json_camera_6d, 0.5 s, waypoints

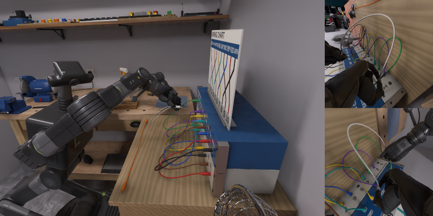R 70 -4 821, 74 65 -16, 29 -10 95, 1, tips 18 35 107, 18 56 109, 7 45 63, -10 43 56, -22 42 50. L 112 -10 1011, 84 47 29, 10 -64 76, 1, tips 18 -35 107, 20 -57 108, 7 -46 63, -10 -43 55, -22 -42 51. Base. Camera 513, -4 -91 -41
{"right": {"position": [0.070, -0.004, 0.821], "rotation": [-0.603, 0.752, 0.265, 0.294, -0.099, 0.951], "gripper": 0.001, "thumb": [0.018, 0.035, 0.107], "index": [0.018, 0.056, 0.109], "middle": [0.007, 0.045, 0.063], "ring": [-0.010, 0.043, 0.056], "little": [-0.022, 0.042, 0.050]}, "left": {"position": [0.112, -0.010, 1.011], "rotation": [-0.539, 0.606, 0.584, 0.098, -0.644, 0.759], "gripper": 0.001, "thumb": [0.018, -0.035, 0.107], "index": [0.020, -0.057, 0.108], "middle": [0.007, -0.046, 0.063], "ring": [-0.010, -0.043, 0.055], "little": [-0.022, -0.042, 0.051]}, "base": [0.000, 0.000, 0.000]}

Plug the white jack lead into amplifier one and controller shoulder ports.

{"right": {"position": [0.086, -0.009, 0.837], "rotation": [-0.594, 0.769, 0.238, 0.254, -0.102, 0.962], "gripper": 0.000, "thumb": [0.019, 0.043, 0.103], "index": [0.020, 0.047, 0.104], "middle": [0.007, 0.045, 0.063], "ring": [-0.010, 0.042, 0.056], "little": [-0.022, 0.042, 0.051]}, "left": {"position": [0.162, 0.052, 1.027], "rotation": [-0.542, 0.661, 0.519, 0.107, -0.558, 0.823], "gripper": 0.000, "thumb": [0.018, -0.047, 0.100], "index": [0.020, -0.045, 0.102], "middle": [0.007, -0.046, 0.063], "ring": [-0.011, -0.043, 0.056], "little": [-0.022, -0.042, 0.051]}, "base": [0.000, 0.000, 0.000]}
